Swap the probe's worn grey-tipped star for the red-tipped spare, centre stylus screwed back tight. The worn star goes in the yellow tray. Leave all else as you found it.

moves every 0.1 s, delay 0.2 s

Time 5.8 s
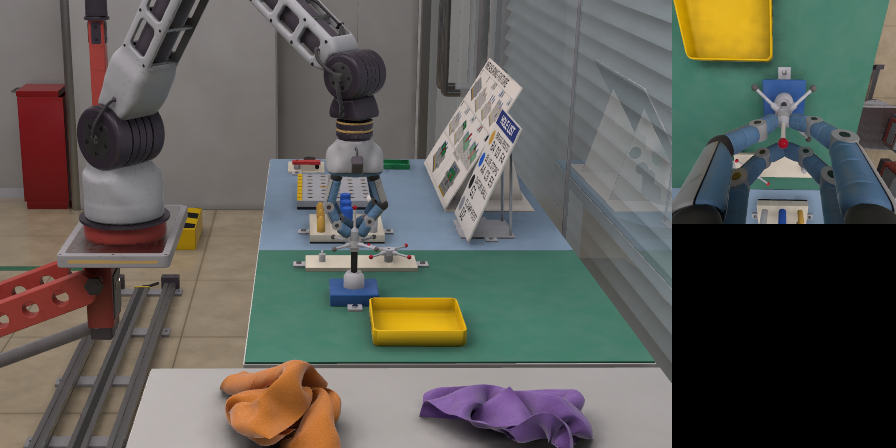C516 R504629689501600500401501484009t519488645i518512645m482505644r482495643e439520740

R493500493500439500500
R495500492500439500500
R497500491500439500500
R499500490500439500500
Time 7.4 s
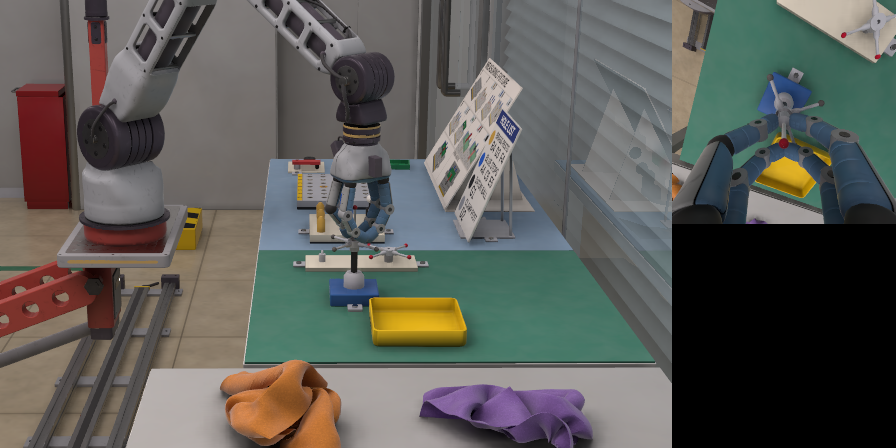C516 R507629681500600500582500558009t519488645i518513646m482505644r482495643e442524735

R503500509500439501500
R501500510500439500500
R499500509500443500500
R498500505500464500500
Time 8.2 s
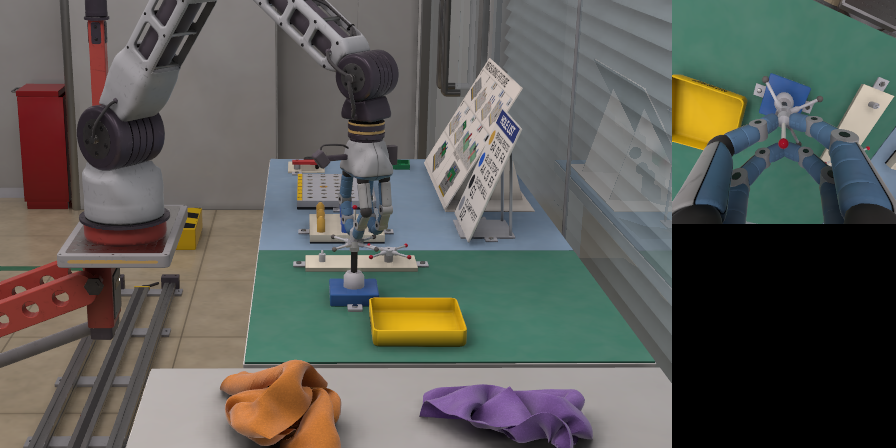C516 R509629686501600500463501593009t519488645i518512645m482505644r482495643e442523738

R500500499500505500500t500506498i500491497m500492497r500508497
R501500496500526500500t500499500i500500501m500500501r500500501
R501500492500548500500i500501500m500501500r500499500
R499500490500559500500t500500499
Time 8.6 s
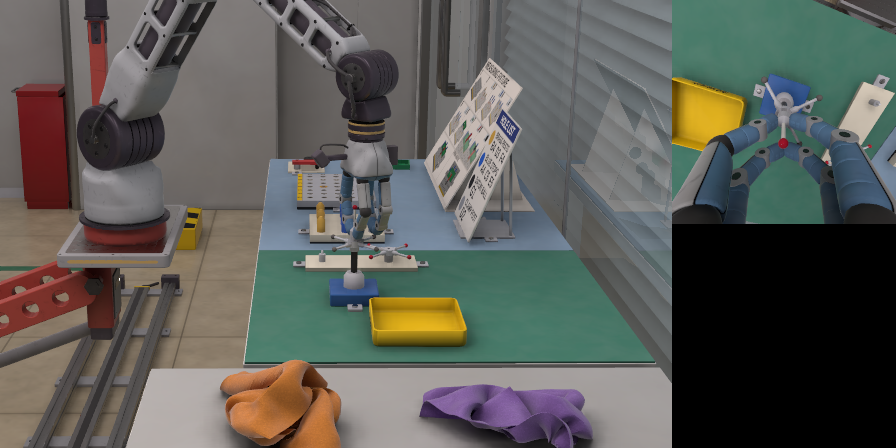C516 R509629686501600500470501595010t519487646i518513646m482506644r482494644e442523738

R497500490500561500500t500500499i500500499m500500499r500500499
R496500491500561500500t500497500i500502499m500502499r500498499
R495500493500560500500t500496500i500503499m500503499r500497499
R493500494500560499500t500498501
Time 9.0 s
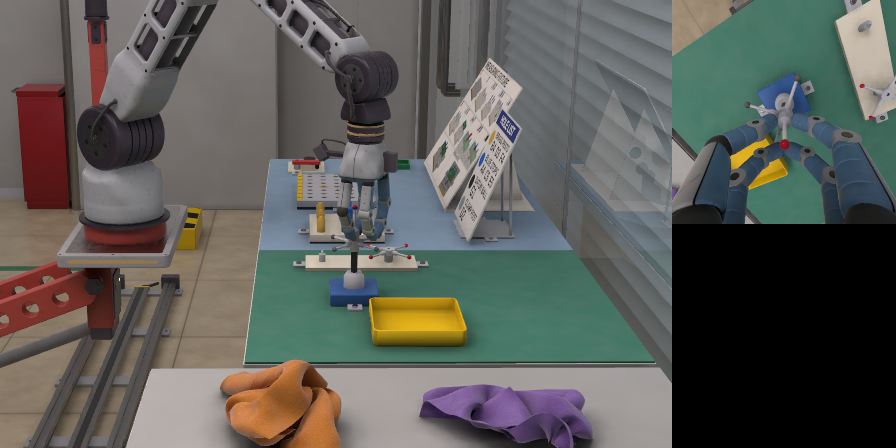C516 R508629682500600500552500585014t518486645i518516646m482507645r482493644e443524736

R491500496500561499500m500505501r500495501
R490500498500561500500t500499501i500501501m500507502r500493502
R491500501500561500500m500507502r500493502
R491500503500561500500m500506502r500494502
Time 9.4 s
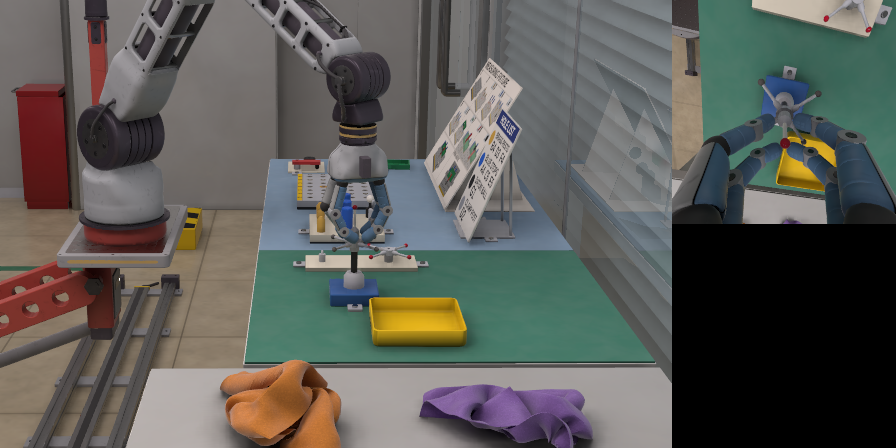C516 R505629680501600499599499513019t518483646i518518645m482511644r482489644e441524735

R491500504500561500500t500499500
R492500506500561500500
R494500508500560499500
R496500509500560499500m500501500
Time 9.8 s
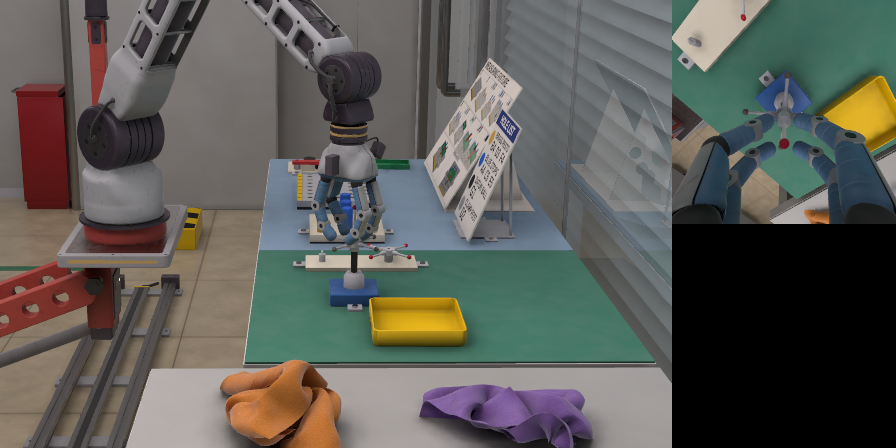C516 R501629681500600499572499430021t518482646i518519646m482518646r482482646e439522736

R498500509500561500500
R501499510501561500500
R503500510501561500500
R504500509500561500500
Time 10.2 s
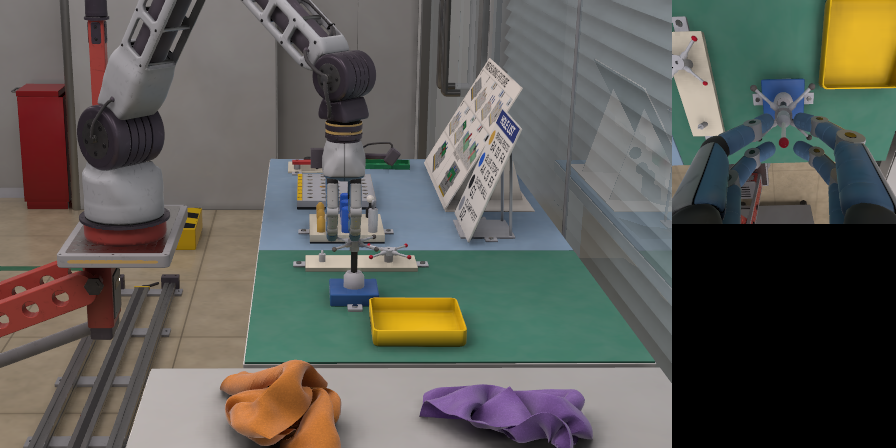C516 R500629685500600499491499400021t518481646i518519646m482519646r482482646e437520739

R506500507500561500500
R507500505500561499500
R509501504500561500500
R510500502500561500500
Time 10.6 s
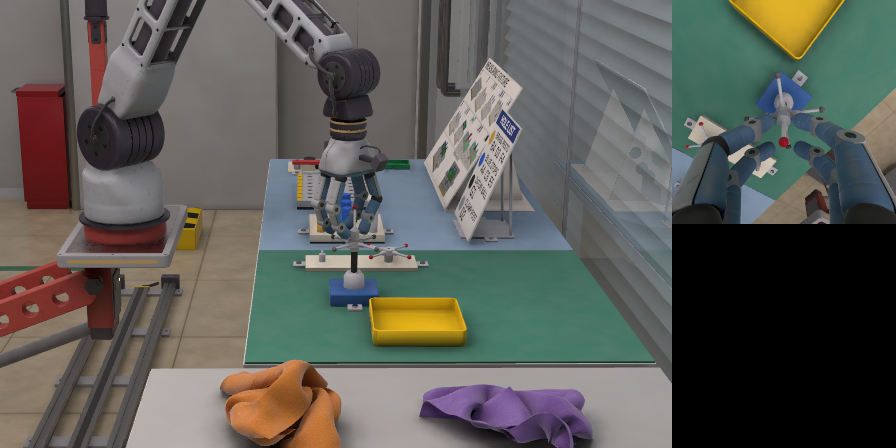C516 R502629688500600500416500445021t518481646i518519646m482519646r482482646e438520740

R509500500500556500500
R505499499500536500500
hold
hold
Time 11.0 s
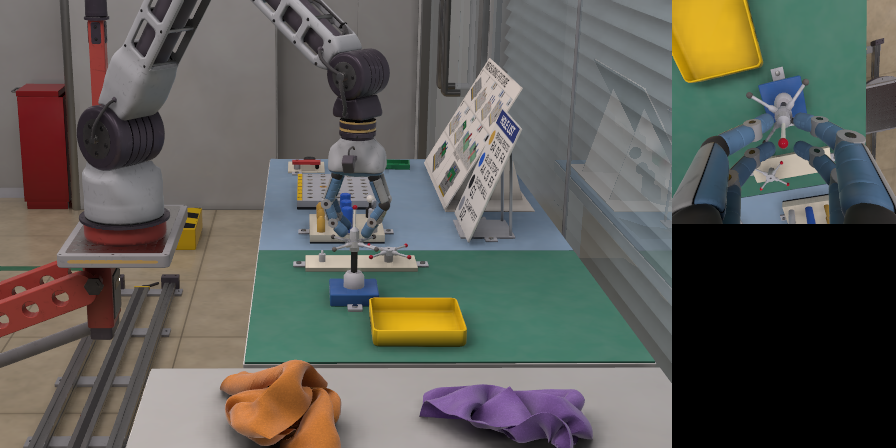C516 R505629689500600500403500525021t518481646i518519646m482519646r482482646e440521740

R500501500500500500500
hold
R500500500t500501500i500499500m500499500r500501500
Rt500504500i500496500m500495500r500504500
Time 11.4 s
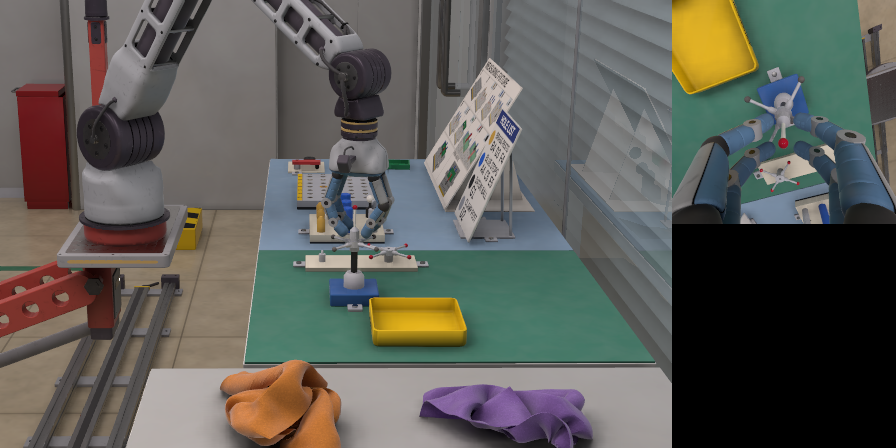C516 R506629689500600500405500530021t518481646i518519646m482519646r482482646e440521740

hold
Rt500504500i500496500m500495500r500504500
Rt500504500i500496500m500495500r500504500
Rt500499500i500496500m500496500r500504500
Rt500502499i500497499m500497499r500502499
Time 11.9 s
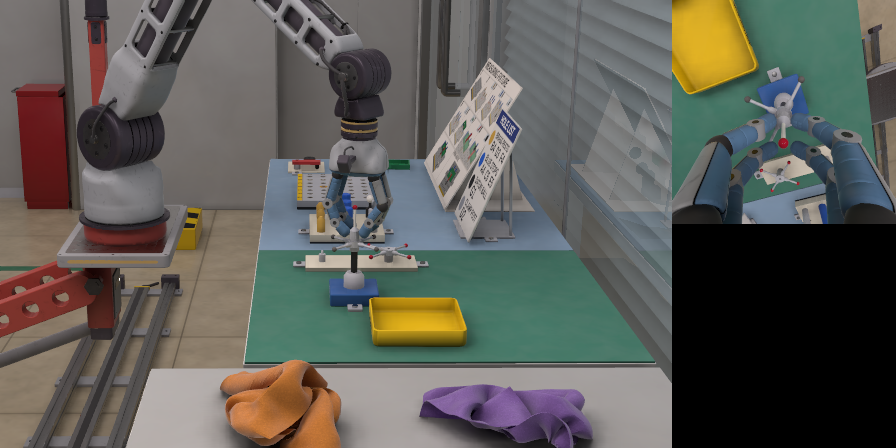C516 R506629689500600500405500530014t519485646i518515646m482514647r482485646e440521740

Rt500507497i500490496m500491496r500508496
Rt500513495i500484493m500485493r500515493
Rt500514494i500481491m500485492r500516493
R499500500500496500500i500481491m500488494
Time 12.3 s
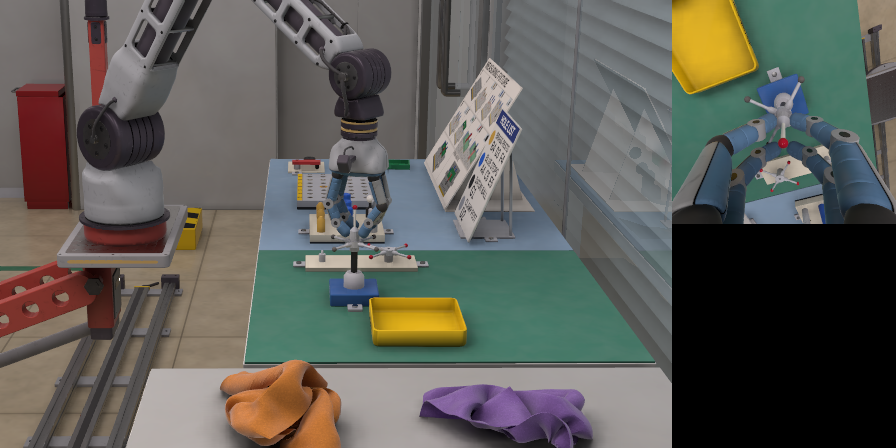C516 R506629689500600500405500530012t519486646i518513646m482509645r482490645e440521740

R496500501500475500500m500488494
R493500501500453500500
R491500499500442500500
R491500497500439500500
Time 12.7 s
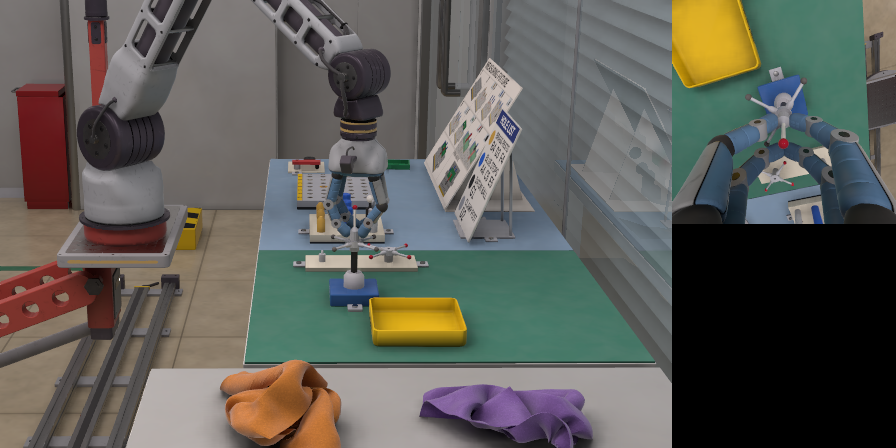C516 R505629689500600500401500515009t519487646i518513646m482505644r482494643e440521740

R491500495500439500500
R493500493500439500500
R495500492500439500500
R497500491500439500500
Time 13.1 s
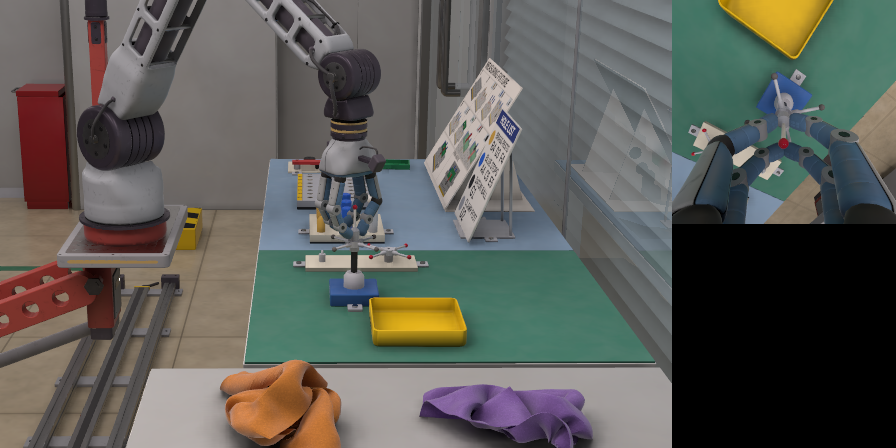C516 R501629688501600500425500434009t519487646i518513646m482505644r482494644e438520740

R499500491500439501500
R501499491499439501500
R503500491500439500500
R505500492500439500500
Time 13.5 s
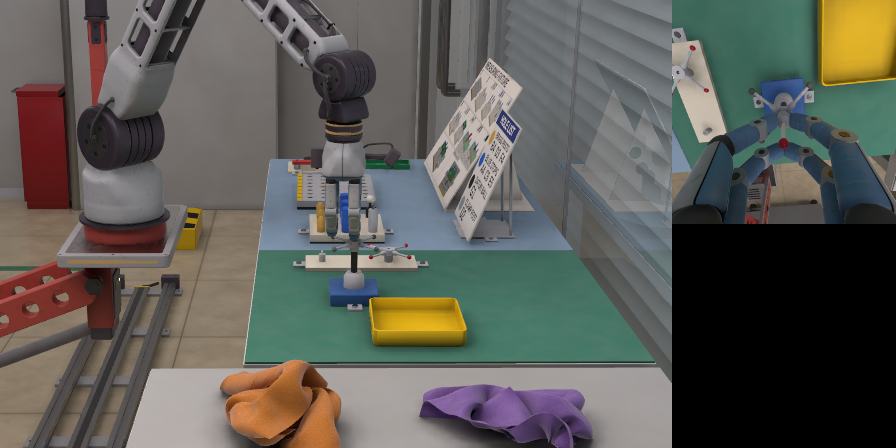C516 R500629684500600500516500401009t519488646i518513646m482505644r482494644e438521738

R506500493500439500500
R508500495500439500500
R509500497500439500500
R509500499500439500500
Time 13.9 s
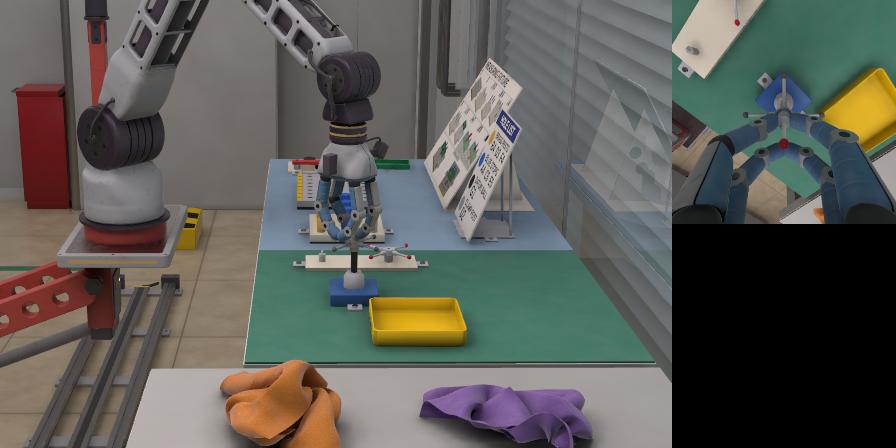C516 R502629681500600500581499442009t519488646i518513646m482505644r482494644e439522736

R509500501499439500500
R509500503499438500500
R508500505500438500500
R507500507500439501500
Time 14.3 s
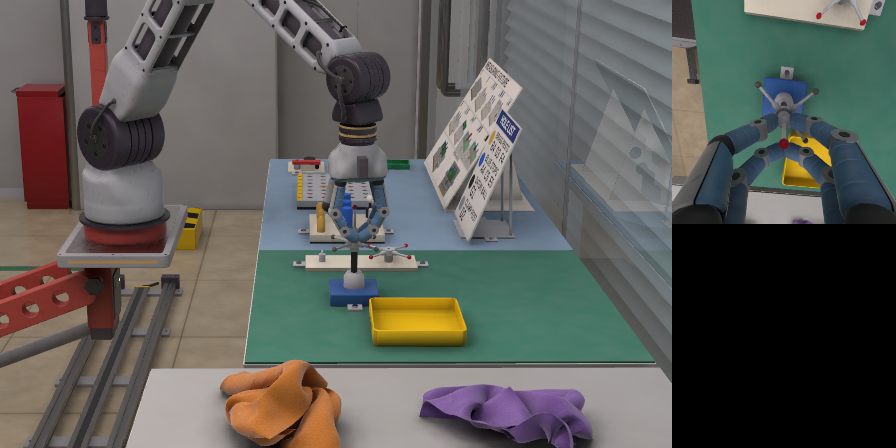C516 R505629680501600500596499527009t519488646i518513646m482505644r482494644e441524735

R505500508500439500500
R503500509500439500500
R501500509500439500500
R499500509499443500500
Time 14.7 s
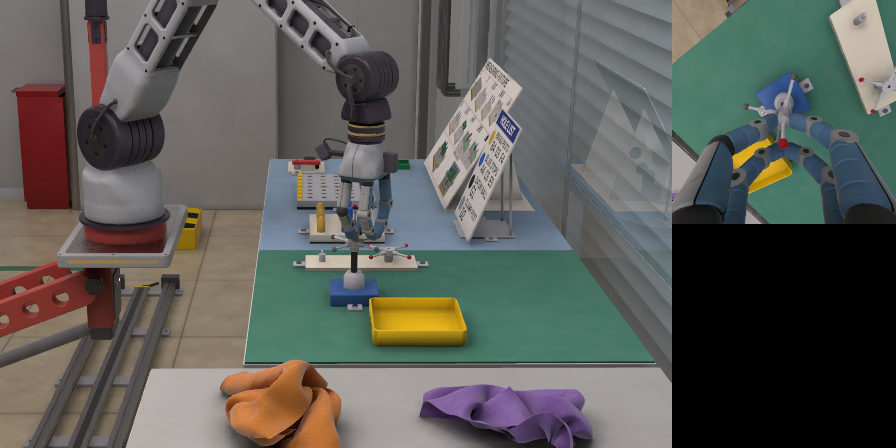C516 R509629683500600500538500592009t519488646i518513646m482505644r482494644e443524736

R499500506500464500500
R499500502500487500500
hold
hold
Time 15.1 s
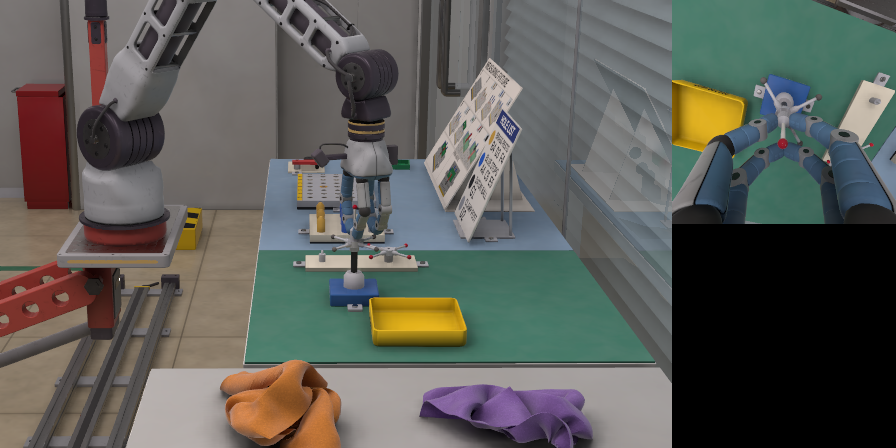C516 R509629686501600500465501594009t519487646i518513646m482505644r482494644e442523738

Rt500510496i500485494m500491496r500509496
R500500499500505500500t500503499i500495498m500497499r500503499
R501500496500526500500t500499500i500501500m500501500r500499500
R501500492500548500500
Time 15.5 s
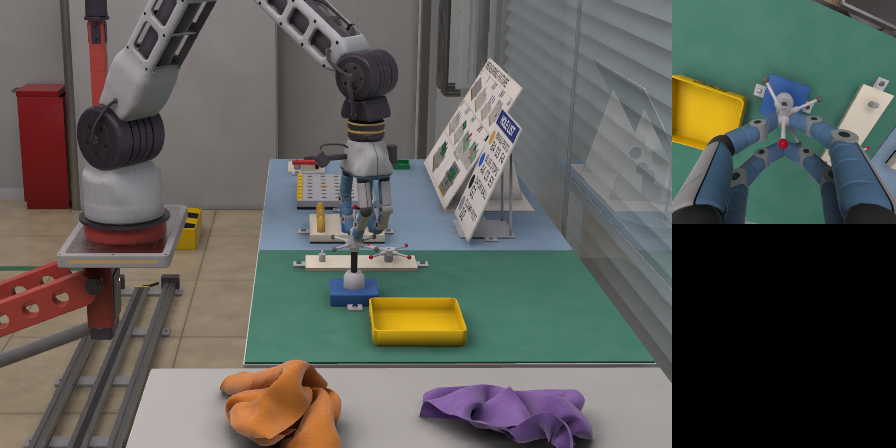C516 R509629686501600499464501593010t519487646i518513646m482505644r482494644e442523738

R500500490500558500500t500499500r500499500
R498500490500560500500i500500499m500501500
R496500491500561499500t500497500i500502500m500503500r500497500
R494500493500561499500i500503500m500503500r500497500
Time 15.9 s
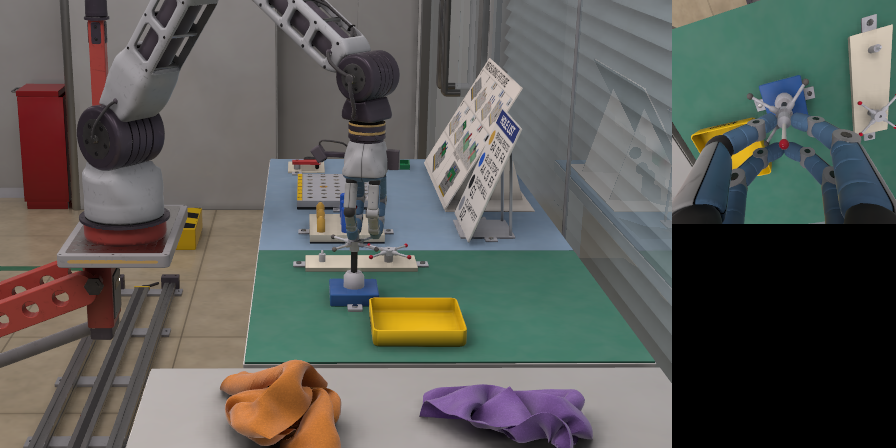C516 R508629682500600499542500591014t519485646i518515646m482507644r482492644e443524736

R492500495500561500500i500503500r500497500
R491500496500561500500i500502500m500504501r500496501
R491499498500561500500t500499500m500507501r500494501
R491500500500560499500m500507502r500494502
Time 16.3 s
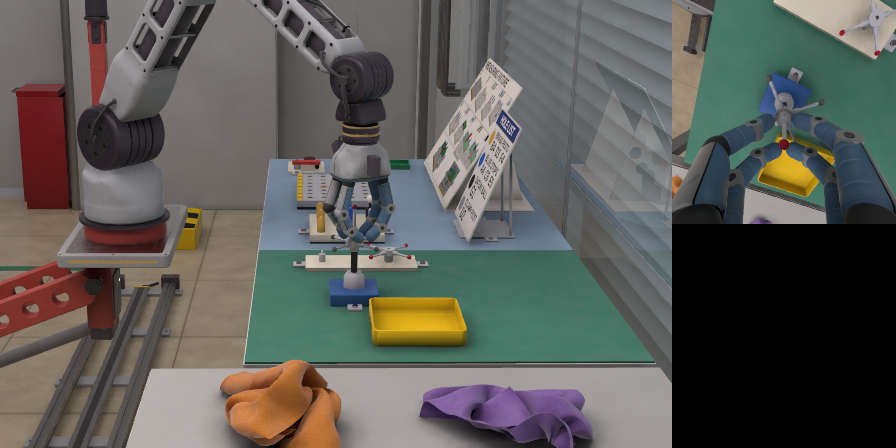C516 R506629680500600499594500534019t519483646i518518646m482510644r482489644e442524735

R491501502500560499500t500499500m500506501r500495501
R491500504501561500500t500499500m500504501r500497501
R492499507501561500500r500498501
R494500508500561500500
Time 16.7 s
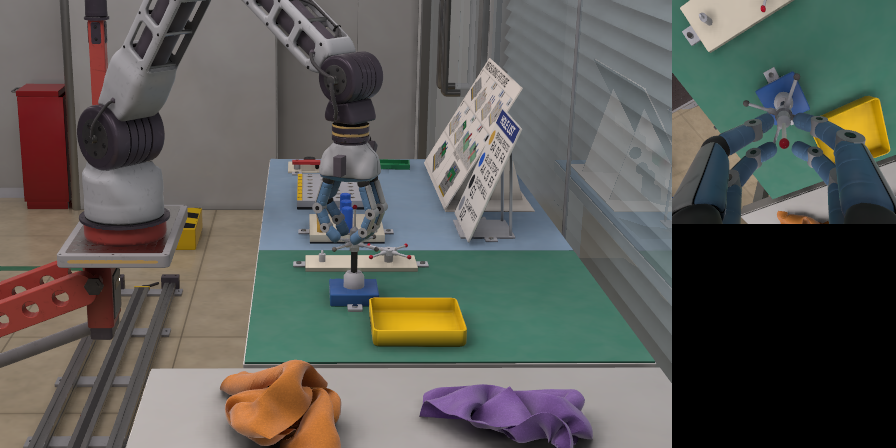C516 R502629681501600499586499449021t519482646i518518646m482517646r482483646e439522736

R496500509500561500500
R498500509500561500500
R500499510500561500500
R503500510500561500500
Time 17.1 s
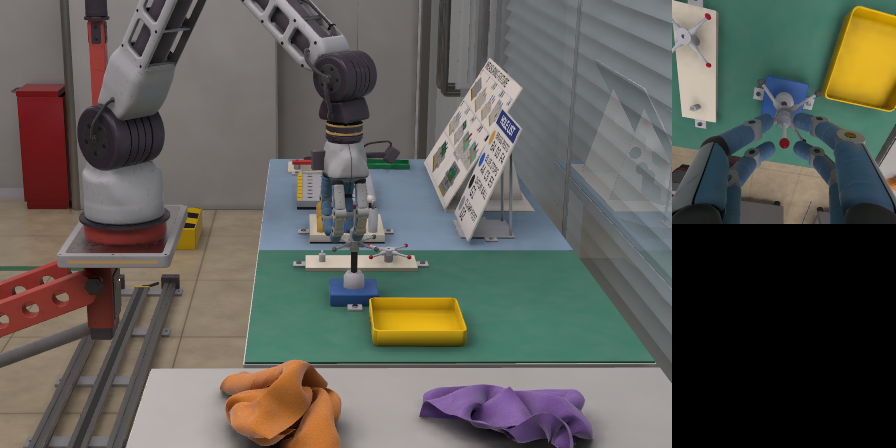C516 R500629684500600500513500401021t519481646i518518646m482519646r482481647e437520738

R505501509500561499500
R506501507500560499500
R507500505500560500500
R509500504500561500500
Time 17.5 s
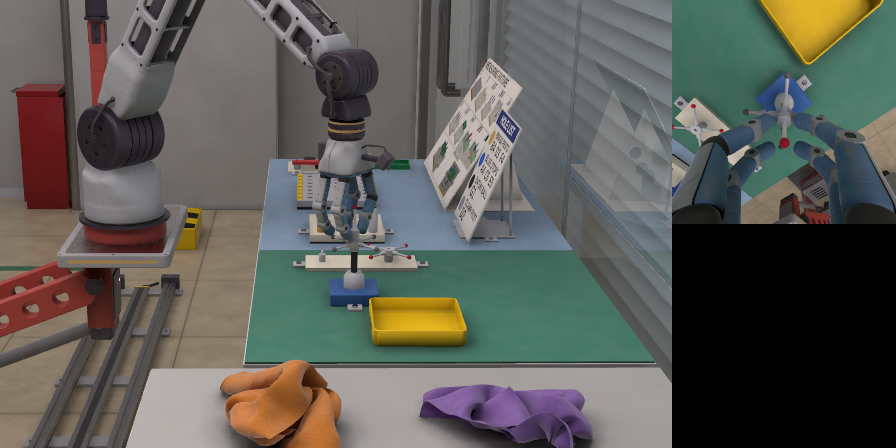C516 R501629688501600499430500428021t519481646i518518646m482519646r482481647e437520740

R510500502500561500500
R509500500500557500500
R505500499500536500500
R502500500500514499500
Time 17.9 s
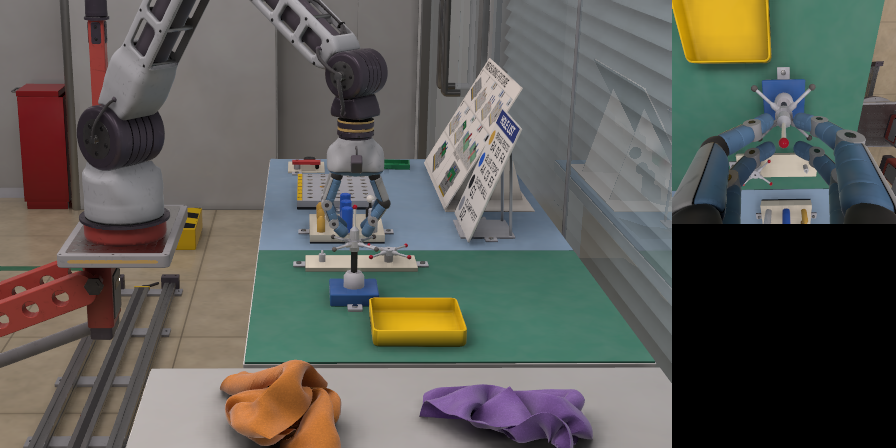C516 R505629689500600499400500509021t519481646i518518646m482519646r482481647e439520740

R500500500
hold
Rt500501500i500499500m500500501r500502500
Rt500504500i500496500m500496500r500505500
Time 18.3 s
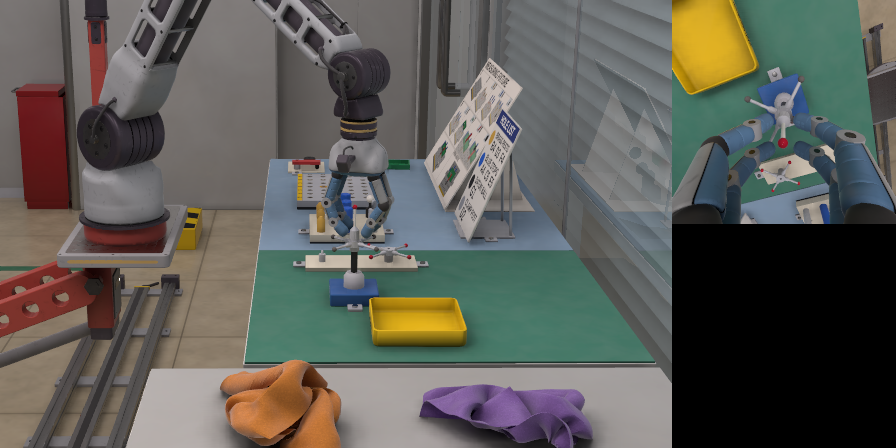C516 R506629689501600499405501530021t519481646i518518646m482519646r482481647e440521740

Rm500496500
Rt500504500i500496500m500495500r500505500
Rt500504500i500496500m500496500r500505500
Rt500502500i500496500m500495500
Ri500497499m500497499r500503499
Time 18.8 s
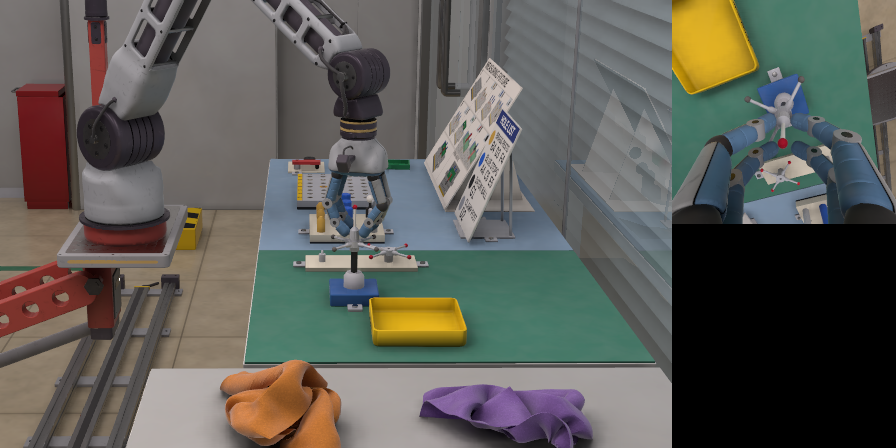C516 R506629689501600499405501530014t519485646i518515646m482515646r482486647e440521740

Rt500507497i500490496m500491496r500509496
Rt500512495i500483492m500485493r500515492
Rt500514494i500481491m500485492r500516492
R500500500500496500500t500514494i500481491m500487494r500514493
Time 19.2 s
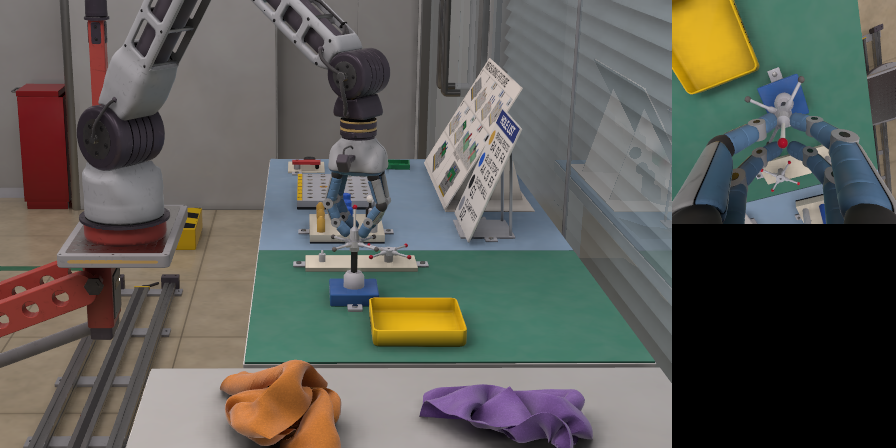C516 R506629689501600499405501530012t519486647i518513646m482510645r482491645e440521740

R496500501500475501500r500513494
R492500500500452501500
R491499499500441500500
R491499497500439500500
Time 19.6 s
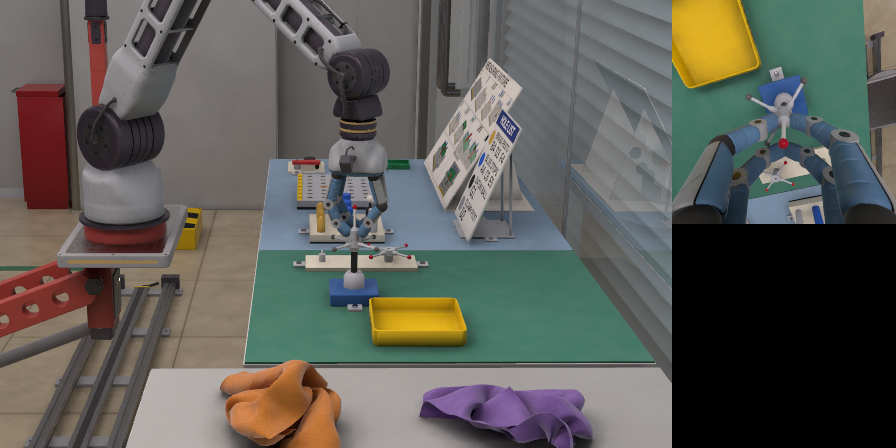C516 R505629689500600499401500516010t519487646i518513646m482506644r482495644e440521740

R491500495500439500500
R493500493500439500500
R495499492500439501500
R497499491500439501500
